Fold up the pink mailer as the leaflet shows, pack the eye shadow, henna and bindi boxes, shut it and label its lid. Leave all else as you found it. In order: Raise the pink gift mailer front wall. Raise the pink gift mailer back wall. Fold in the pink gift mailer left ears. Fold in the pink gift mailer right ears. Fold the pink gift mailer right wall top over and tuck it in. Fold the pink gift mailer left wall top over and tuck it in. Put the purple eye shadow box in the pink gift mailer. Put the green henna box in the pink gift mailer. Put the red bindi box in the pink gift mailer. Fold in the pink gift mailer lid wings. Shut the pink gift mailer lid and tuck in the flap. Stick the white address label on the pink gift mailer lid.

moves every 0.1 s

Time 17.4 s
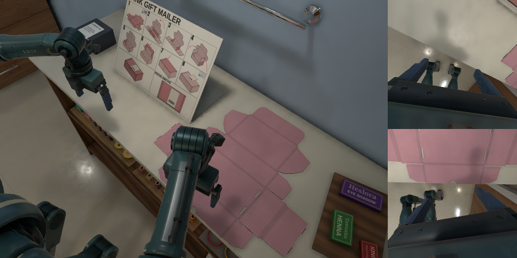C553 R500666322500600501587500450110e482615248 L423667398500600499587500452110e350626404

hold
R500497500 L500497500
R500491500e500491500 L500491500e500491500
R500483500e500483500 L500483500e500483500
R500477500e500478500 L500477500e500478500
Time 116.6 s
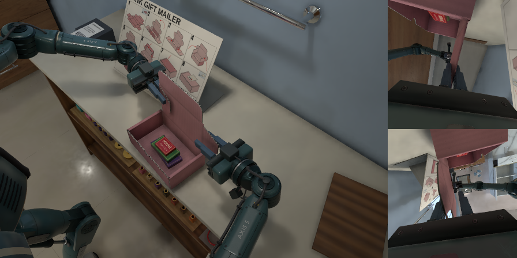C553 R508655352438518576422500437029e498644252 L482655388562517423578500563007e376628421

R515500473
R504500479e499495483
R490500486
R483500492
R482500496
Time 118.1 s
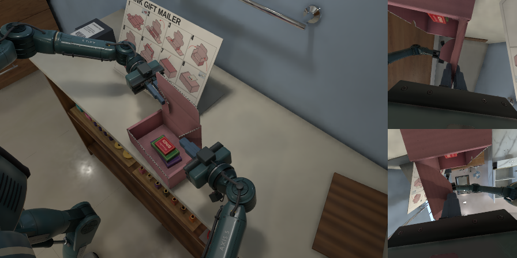C553 R494656352439518577422508437000e496645242 L481655388563518424578492562007e374628421

R491511493515499483500 L488503489514500482500e480505504
R488515490517500479500 L485505487517500478500e477510503
R488518490518500477500 L484508486518501476500e476515501
R489518491518500478500 L485510487517501477500e479516500
R492518493516500480500 L487511489515501480500e483518498
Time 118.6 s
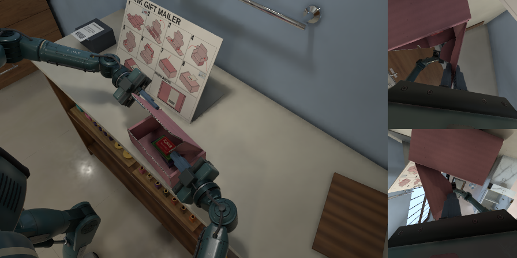C553 R488665347446514583436556448000e490652233 L473659381570515430564444552007e362633423

R494515495513500484500 L490509492513501484500e487516497
R496508498508500491500 L494506495507501490500e493510498
R498503500
hold
hold
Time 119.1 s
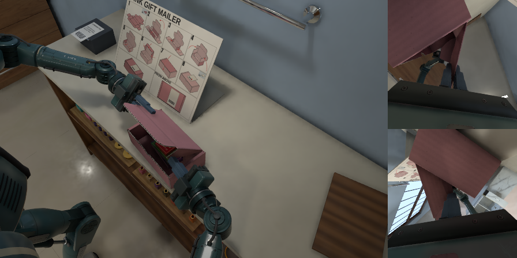C553 R487669346447513584443568454000e487656231 L471661379571513431557432546007e359637422

R511493491500499500500
R520483482499498500500
R516465479e506477486
R504451483500499501500e506473483
R492450502
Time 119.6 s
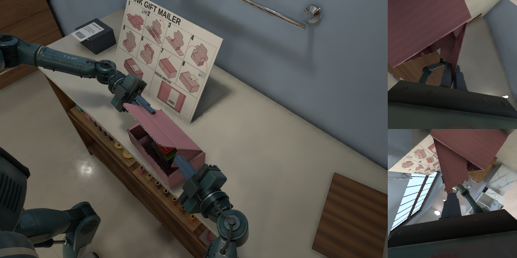C553 R492651338446513583444568453000e489647226 L471661379571513431557432546007e359637422

R484457522
R472473537
R464489540
R469501521
R479509498501500499500
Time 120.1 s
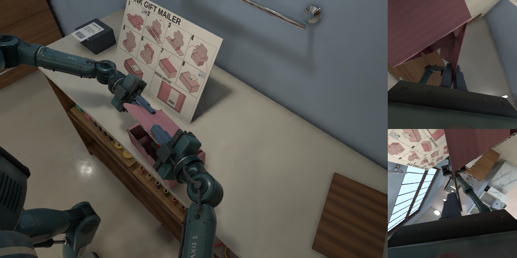C553 R477643352445513583444568452000e493647235 L471661379571513431557432546007e359637422

R486518488
R488524489
R492530493
R497534497
R503534501e495511502
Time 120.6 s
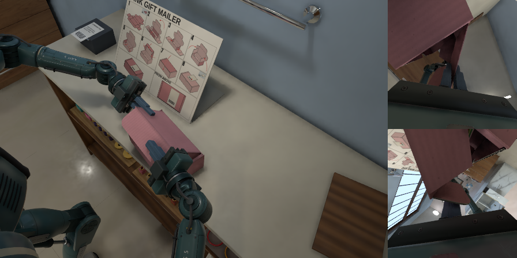C553 R474655349446512583444569454000e489652231 L470661378570514430558431544007e359638422

R507531505
R511526509
R513519510 L499499499500500499500
R507518505 L496503495505501492500
R501520500 L493508493510501486500
